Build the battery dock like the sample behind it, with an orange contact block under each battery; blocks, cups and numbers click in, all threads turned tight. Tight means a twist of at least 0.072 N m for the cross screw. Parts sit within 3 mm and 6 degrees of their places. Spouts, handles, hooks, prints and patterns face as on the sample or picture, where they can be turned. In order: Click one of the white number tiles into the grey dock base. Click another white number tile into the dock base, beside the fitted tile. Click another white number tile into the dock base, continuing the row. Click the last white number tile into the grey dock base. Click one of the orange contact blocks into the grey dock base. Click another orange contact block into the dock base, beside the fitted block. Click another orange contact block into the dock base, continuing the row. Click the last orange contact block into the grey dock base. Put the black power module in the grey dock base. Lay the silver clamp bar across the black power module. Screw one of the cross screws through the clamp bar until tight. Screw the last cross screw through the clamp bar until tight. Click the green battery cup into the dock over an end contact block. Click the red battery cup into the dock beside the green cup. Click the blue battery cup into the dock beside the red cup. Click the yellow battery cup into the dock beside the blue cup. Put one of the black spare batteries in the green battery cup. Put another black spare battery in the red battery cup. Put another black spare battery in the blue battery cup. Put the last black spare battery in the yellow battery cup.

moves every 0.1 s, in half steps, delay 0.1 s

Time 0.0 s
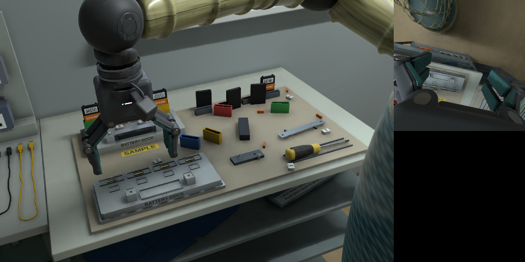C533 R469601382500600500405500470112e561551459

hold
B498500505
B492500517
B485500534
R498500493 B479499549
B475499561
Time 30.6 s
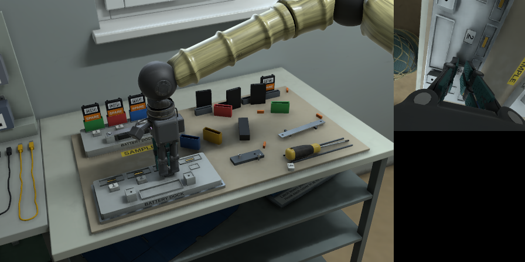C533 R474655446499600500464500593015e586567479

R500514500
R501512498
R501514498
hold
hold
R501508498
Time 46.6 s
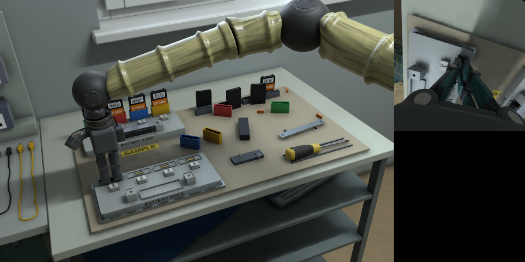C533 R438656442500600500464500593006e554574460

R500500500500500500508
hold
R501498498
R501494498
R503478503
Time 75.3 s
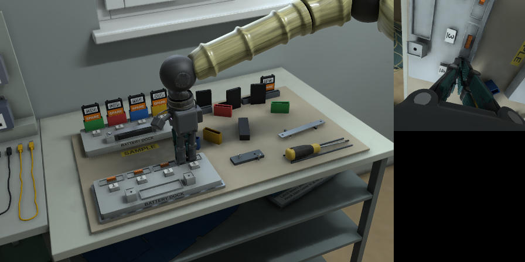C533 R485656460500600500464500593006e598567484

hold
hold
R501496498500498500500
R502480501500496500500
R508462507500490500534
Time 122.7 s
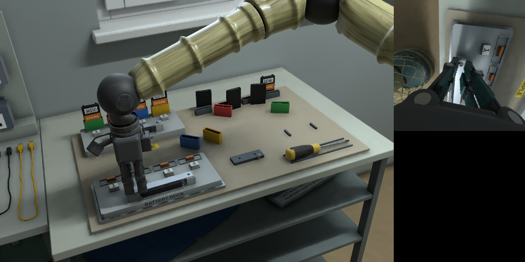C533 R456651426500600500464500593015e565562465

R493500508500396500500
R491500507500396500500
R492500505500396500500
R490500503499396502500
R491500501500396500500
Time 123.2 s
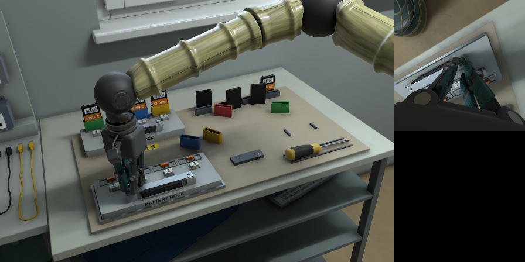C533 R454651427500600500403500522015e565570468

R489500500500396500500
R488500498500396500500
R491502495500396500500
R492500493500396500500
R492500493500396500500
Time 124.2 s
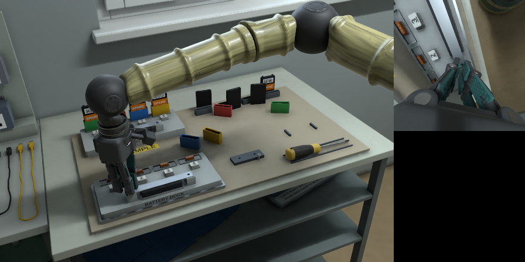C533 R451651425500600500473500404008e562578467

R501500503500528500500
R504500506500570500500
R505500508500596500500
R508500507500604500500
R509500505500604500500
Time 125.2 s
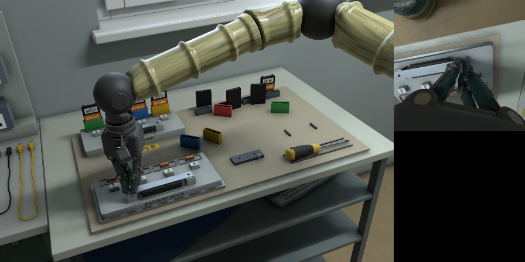C533 R455651427500600500405500530008e565568467

R509500493500604500500
R507500492500604500500
R505500491501604498500
R504500489501604498500
R502500488500604500500
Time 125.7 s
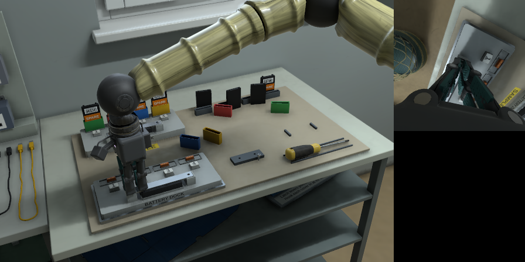C533 R457651425500600500481500598008e565560464

R500500489500604500500
R498500489500604500500
R497500490500604500500
R495500492500606500500
R493500491500608500500
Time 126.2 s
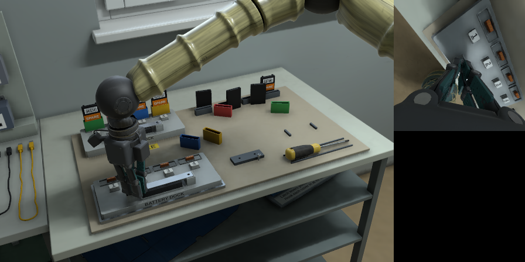C533 R456651423500600500563500577008e562551459

R492500493500610500500
R489500496500610500500
R488500498500612500500
R489500500500614500500
R489502502501614498500
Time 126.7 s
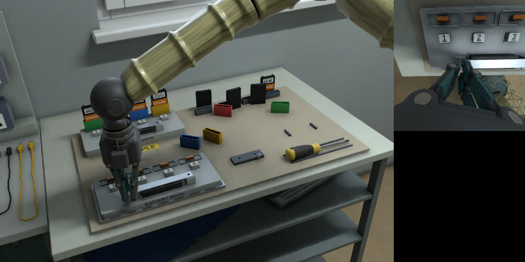C533 R453651422500600499599500485008e558542449

R490502505501614498500
R491502507503614499500
R493502508503612499500
R497502507500576500500
R499502502500530500500
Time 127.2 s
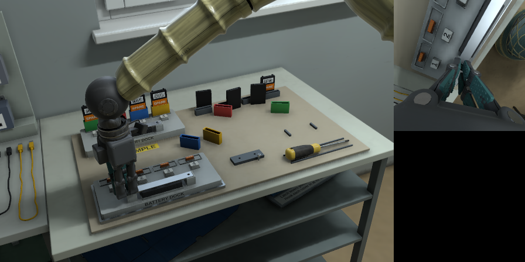C533 R451651423500600499544499410008e554533439

hold
hold
R500500500500500500500
hold
hold
hold
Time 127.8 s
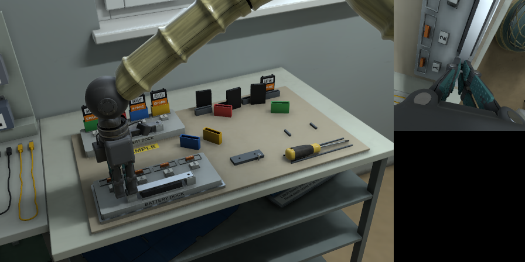C533 R451651423500600499542499409008e554533438

R500500500500498500510
R500500500500500500507
hold
hold
R501500498500488500500
R504500495500446500500
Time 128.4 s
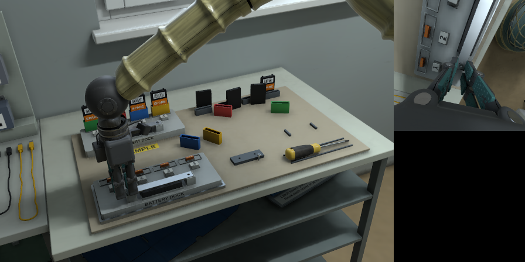C533 R451651423500600499542499409018e554533438

R507498492500406500500
R509498493500390500500
R508498495500386500500
R510500495500386500500
R511500500500386500500
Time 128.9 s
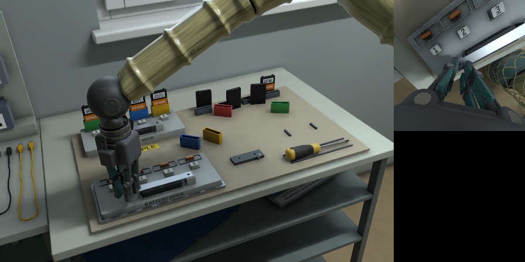C533 R453651422500600500597500477015e558543450

R513500501500388500500
R512500502498390499500
R509500505498392499500
R508502507499392502500
R507502509499392502500
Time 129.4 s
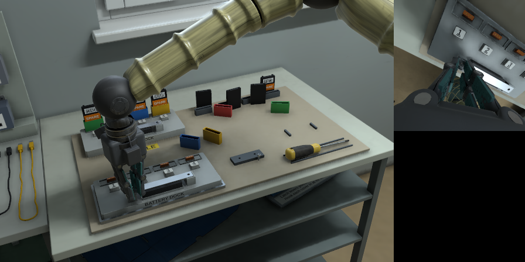C533 R456651422500600500570500572015e563553460

R505500508500394500500
R503500510500396500500
R500500511500396500500
R498500510500396500500
R496500509500396500500
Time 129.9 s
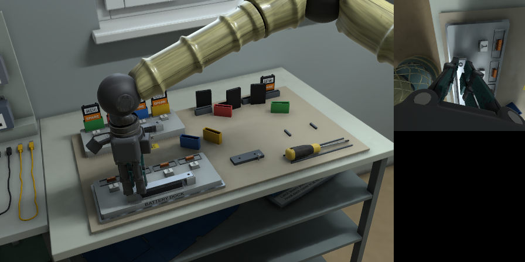C533 R457651425500600500479500598015e566562465

R495500509500396500500
R493500508500396500500
R492500505500396500500
R490500503500396500500
R489500500500396500500
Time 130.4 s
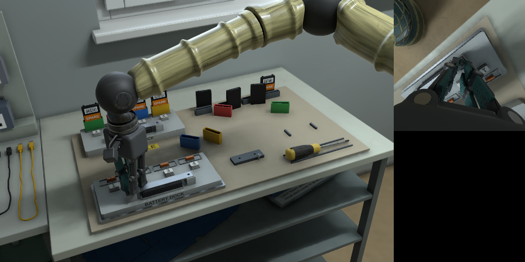C533 R455651427500600500407500538015e565570468

R489500500500396500500
R490500498500396500500
R491500496500396500500
R490500494500396500500
R492500493500396500500
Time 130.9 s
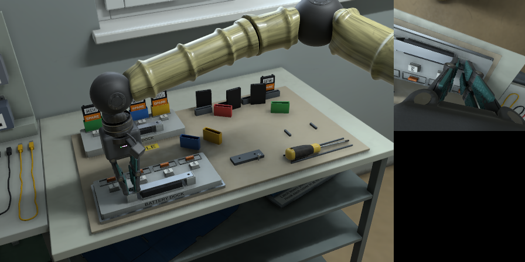C533 R452651427500600500417500445015e563575468

R495502492500396500500
R497502492499412502485
R498502495499452502500
R499500497500486500500
R500500500500498500500
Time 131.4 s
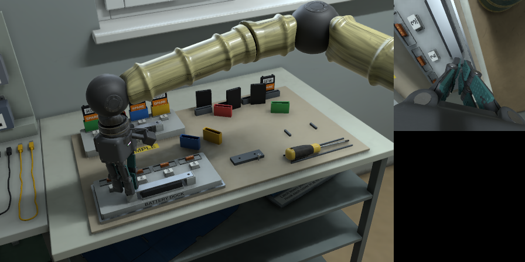C533 R451651425500600500472500404008e562578468

R501500503500516500500
R502500505500556500500
R505500508500590500500
R505500508501602498500
R508500507501604498500
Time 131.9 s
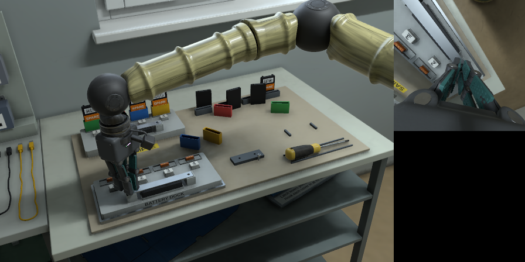C533 R452651427500600499432499427008e563576468

R509500505503604499500
R509500504503604499500
R510500502501604498500
R511500500500604500500
R511500498500604500500
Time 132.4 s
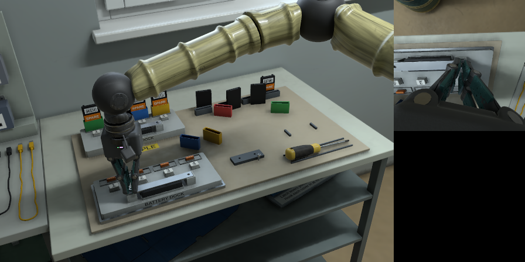C533 R454651428500600499401500515008e565569468

R510500495501604498500
R509500493501604498500e500478494
R507500492501604498500
R506500490501604498500
R504500489501604498500
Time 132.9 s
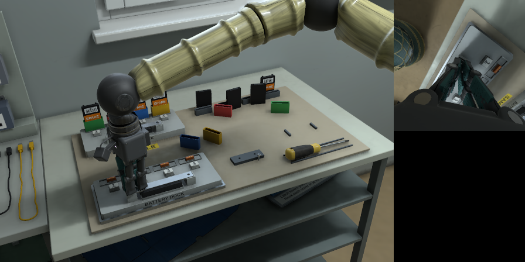C533 R456651426500600500457500590008e565562465

R502500488500604500500
R500500489500604500500
R498500489500604500500
R495500490501604498500
R495500492501604498500
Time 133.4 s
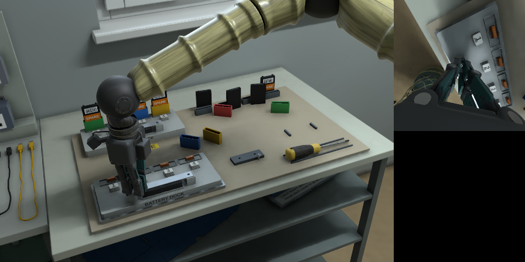C533 R456651423500600500558500581008e563554460

R492500493500606500500
R491500495500608500500
R491500496500608500500
R490500498500608500500
R489500500500610500500
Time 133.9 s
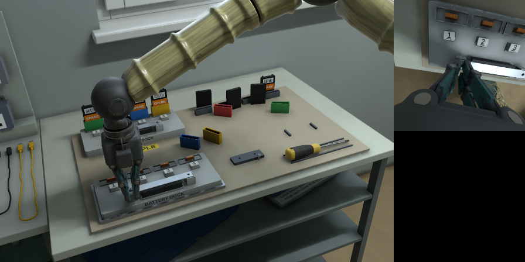C533 R454651422500600499600500505008e559545452

R489500502503612499500
R490500505503614499500
R491500507501616498500
R493500506500596500500
R497500503502552501500
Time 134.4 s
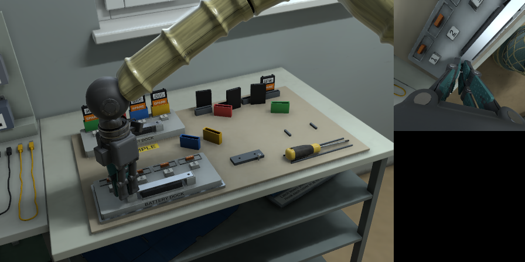C533 R451651423500600499554499416008e555536441

hold
hold
R500500500500500500510
R500500500500500500507
hold
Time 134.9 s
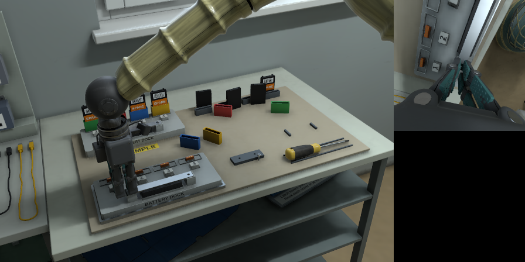C533 R451651423500600500542500409017e554535440

hold
R500500500500496500500
R501500496500462500500
R505498491500416500500
R508498490500392500500e517530539
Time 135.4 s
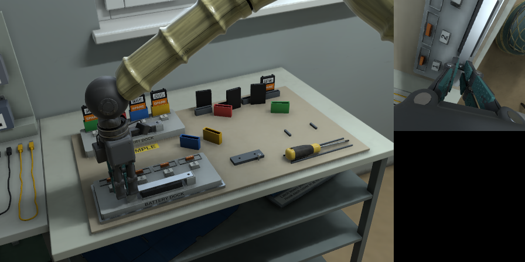C533 R451651422500600500567500426015e555537443

R510498495500386500500e516534541
R510498495498386499500e518536541
R511500498498390499500
R511502500500392500500
R512500502499392502500
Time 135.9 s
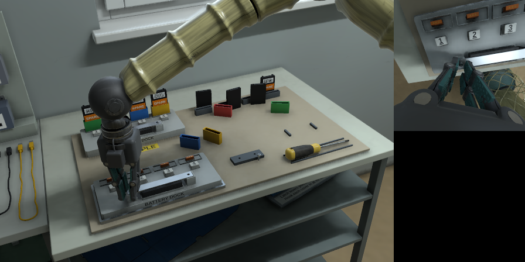C533 R454651422500600500599500511015e560547454

R509500504500392500500
R508500507500394500500
R506500507498396499500
R507500509498396499500
R505500510500396500500
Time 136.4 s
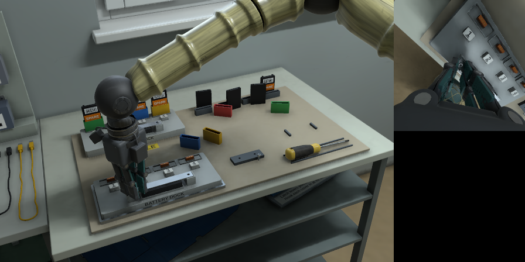C533 R456651423500600500545500589015e564556462

R500500511500396500500
R499500508500396500500
R496500509500396500500
R496500509500396500500
R495500509500396500500
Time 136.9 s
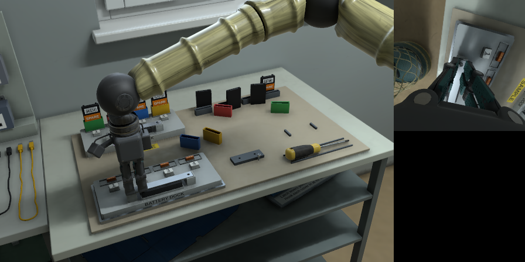C533 R456651426500600500452500588015e566565466

R491500507500396500500
R490500505500396500500
R490500503500396500500
R491502501500396500500
R490500498500396500500
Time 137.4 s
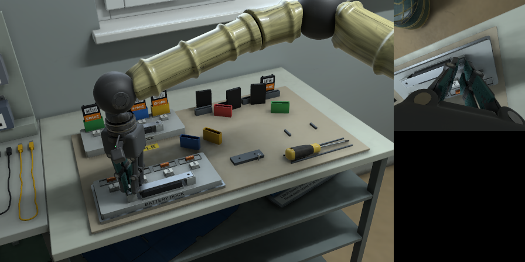C533 R454651428500600500400500509015e565572468

R489500496500396500500
R490500494500396500500
R491500495500396500500
R494502493500396500500
R495502492500398500485
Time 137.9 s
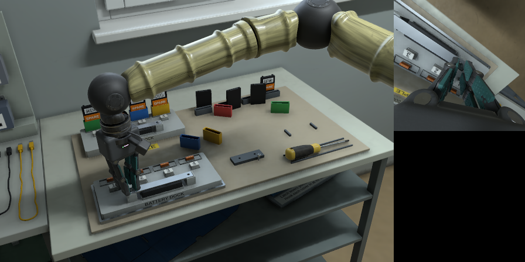C533 R451651427500600500436500423015e563577468

R497502492500430500500
R500500496500472500500
hold
R500500500500502500500
R501500503500536500500e502468494
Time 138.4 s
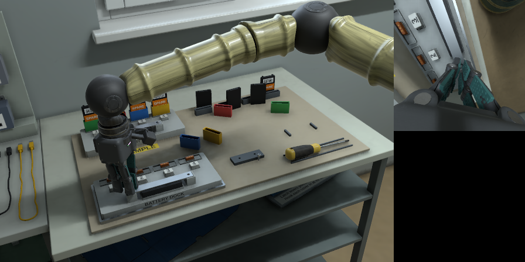C533 R451651425500600500472500404008e562578468

R504500506500578500500e502450490
R505500508500600500500
R508500507501604498500
R509500505501604498500
R509500504501602498500
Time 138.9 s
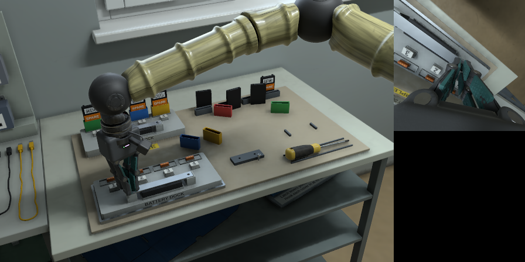C533 R452651427500600499413500450008e563569466

R510500502501602498500
R511500500501602498500
R511500498501602498500
R510500495501602498500
R508500495501600498500
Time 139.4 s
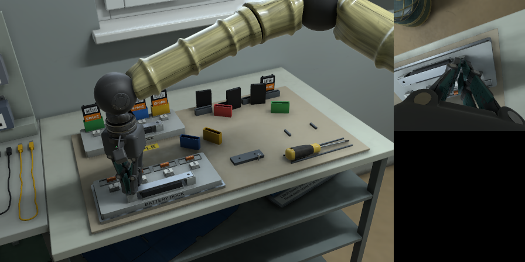C533 R455651427500600500409500542008e565562465

R507500492501600498500
R507500492500600500500
R505500493500572500500
R501500496500532500500
hold
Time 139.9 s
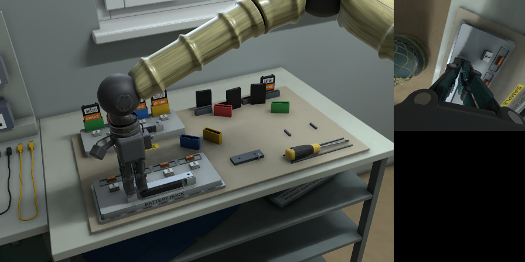C533 R456651426500600500465500594008e564555462

hold
R501500496500528500500e497484490
R502500494500556500500
R501500492500568500500
R501500492500564500500
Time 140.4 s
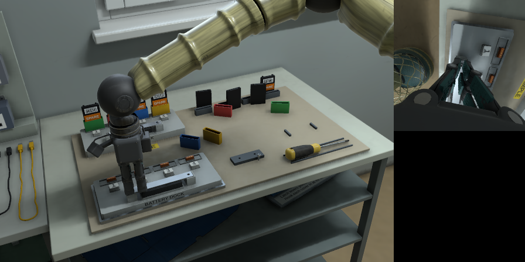C533 R457651425500600500492500600008e564551459

R500500494500548500500
R500500496500532500500
R501500498500524500500
R501500498500522500500
R501500498500522500500
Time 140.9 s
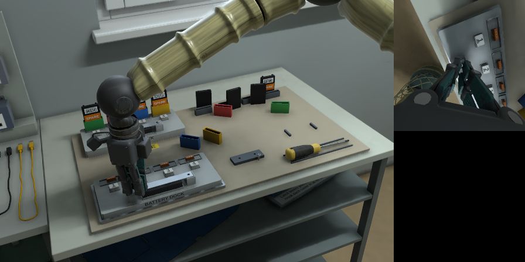C533 R456651424500600500529500596008e563547457

R499500497500522500500
R499500497500522500500
R499500497500522500500
R499500497500522500500
R499500497500522500500
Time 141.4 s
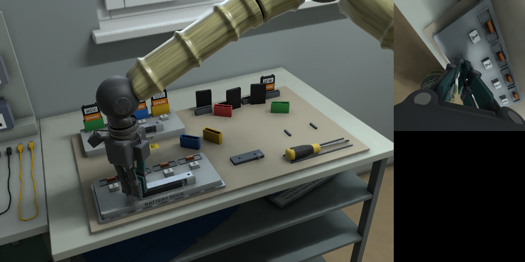C533 R456651423500600500548500587008e562545455

R499500497500522500500
R499500497500526500500
R497500497500542500500
R500500500500500500500
hold
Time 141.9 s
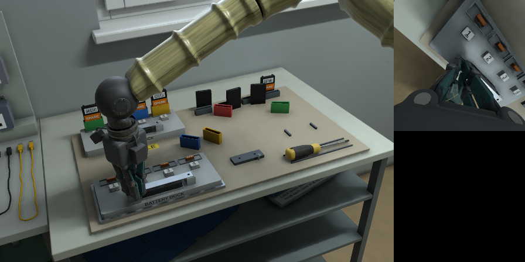C533 R456651423500600500569500572008e561544453

hold
hold
hold
R500500500500506500500
R497500497500536500500
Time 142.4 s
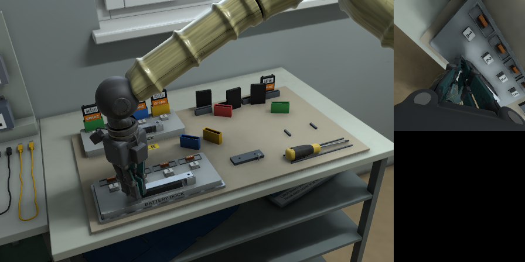C533 R456651423500600500562500579008e561544453

R495500496500568500500
R493500495500582500500
R493500497500586500500
R492500499500586500500
R492502499501586498500e481466454
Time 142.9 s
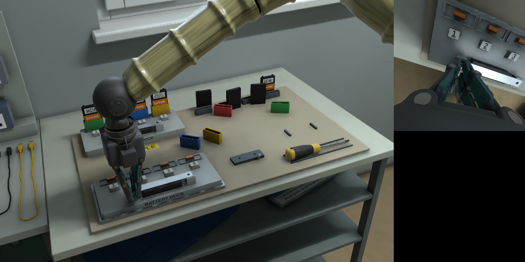C533 R454651422500600499597501525008e558537446

R491502501501586498500
R491502501502586501500
R490502503502586501500
R492502503500580500500
R495502502500550500500
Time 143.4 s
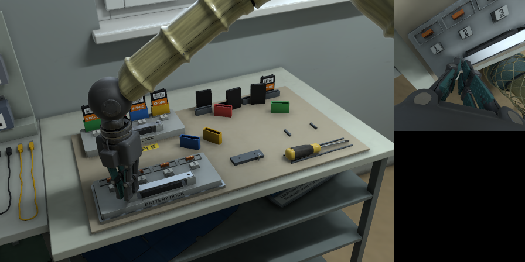C533 R452651422500600500585500448008e553530434

R497502501502518501500
hold
hold
R500500500
R500498500500498500510
R500498500500498500509
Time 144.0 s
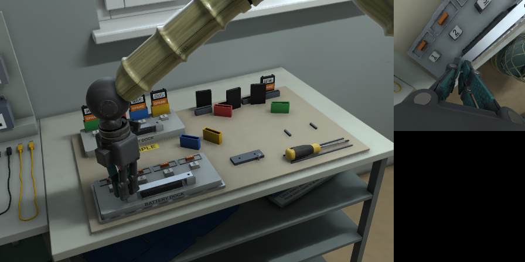C533 R452651422500600500576500435008e553529432

hold
hold
R500498500
R504484501499492502500
R512468507499480502513
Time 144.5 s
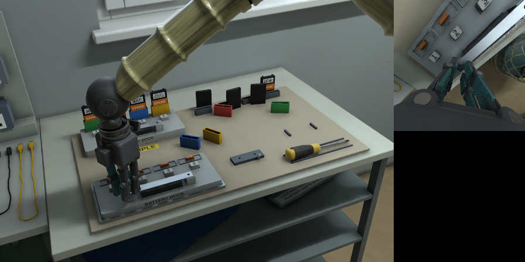C533 R452650423500600500578500438017e554528433

R543466521500460500500
R575474538501442498500
R597486548498434499500
R606498554498432499500
R608506555500432500500
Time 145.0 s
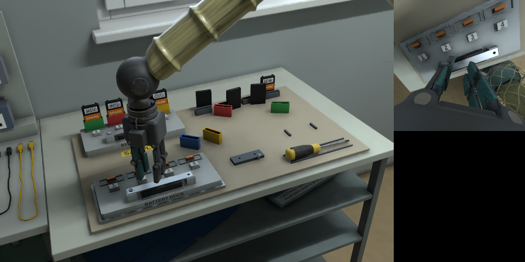C533 R472644433499600500599501484030e574525449

R608506553501432498500
R608504553501432498500
R608506555501432498500e607512561
R608508555501432498500e609516557
R608506553499432497500e614522555
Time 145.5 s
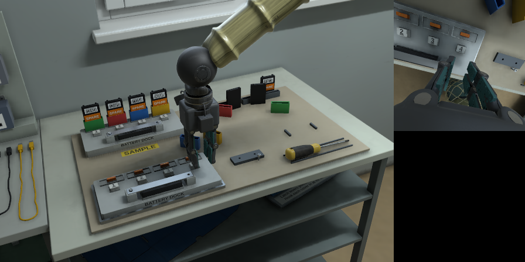C533 R501646447499600501589501546030e603527467

R608506553499432497500
R608508555501432498500
R601512550501432498500
R591516546501432498500
R574524537501432498500
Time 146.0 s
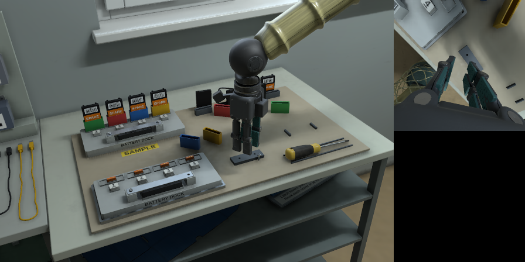C533 R529649461499600500543500590030e635536478

R554528527501436498500
R528528515501452498500
R510524506501472498500
R503514499500488500500
hold
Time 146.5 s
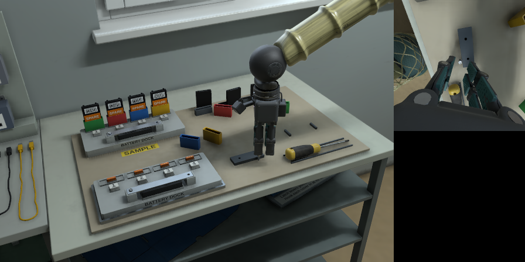C533 R537655465500600500507500600030e643543482

hold
R498500499
hold
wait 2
R498500499
hold
